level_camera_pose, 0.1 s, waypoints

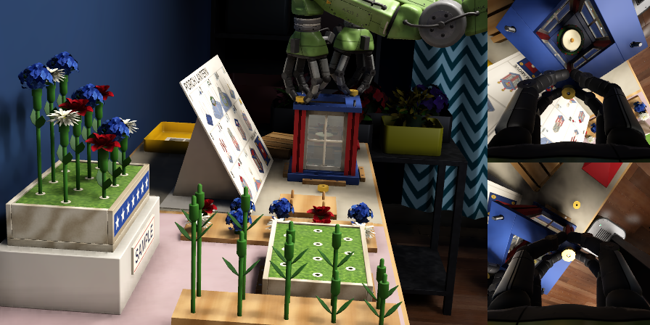R 269 336 1960, -3 100 6, 90 0 44, 0, tips 18 -9 144, 18 6 142, -18 17 147, -18 -18 146. L 156 337 1846, 4 100 5, 70 1 -72, 0, tips 18 9 144, 18 -7 142, -18 -17 146, -18 17 146. Base. Camera 537, 1 26 96, 100 -3 0
R567584740497600506590500544000t500500500i500500500m500500500r500500500 L539584712504600505570501428000t500500500i500500500m500500500r500500500 B500500500

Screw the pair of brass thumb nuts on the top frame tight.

R570584740502600507596500474014t500494503i500509504m500498500r500505500 L540584709507600500505500400000m500514495r500487496 B499500500
